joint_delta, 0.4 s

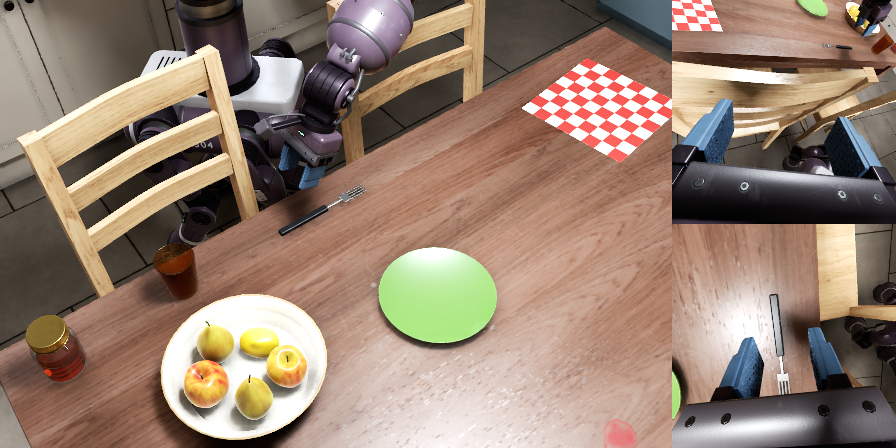R joints 112 21 128 117 87 49 20, 378 -596 118, -31 -26 -92, -75 66 7, 48. L joints 34 21 -9 140 -118 83 -4, 493 50 229, 25 -86 -44, -91 -37 20, 94. Torso joints 156. Camera 645 -1527 1068, -14 65 -75, 99 16 -5

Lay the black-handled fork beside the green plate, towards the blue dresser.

R464487516467512481584500 L499500500499500499499500
